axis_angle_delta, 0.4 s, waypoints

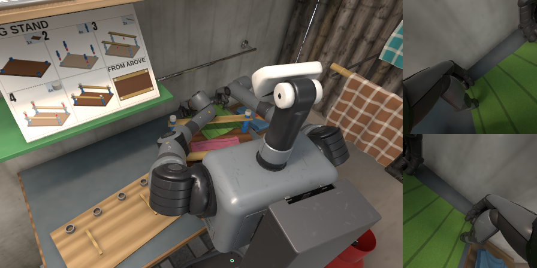R 761 -251 818, 3 1 -100, 96 27 3, 30, tips 16 16 124, 25 62 125, 6 64 125, -14 66 121. L 716 -57 818, 3 0 -100, -98 -19 -3, 33, tips 15 -17 124, 25 -66 125, 6 -66 124, -14 -66 121. Base. Camera -238 311 1730, 64 -30 -71, -36 -93 7

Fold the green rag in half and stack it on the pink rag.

right position: 0.2 -0.1 -0.5; rotation: 0.69 -0.72 -0.05 0.3; gripper: 0.9; thumb: 0.0 0.3 0.0; index: 0.0 -0.9 -0.1; middle: 0.0 -0.8 -0.1; ring: 0.0 -0.8 0.0
left position: 0.3 0.1 -0.4; rotation: 0.56 -0.63 0.54 0.3; gripper: 1.2; thumb: 0.2 -0.2 0.0; index: 0.0 0.8 0.0; middle: 0.0 0.8 0.0; ring: 0.0 0.8 0.0
base: 0.0 0.0 0.0
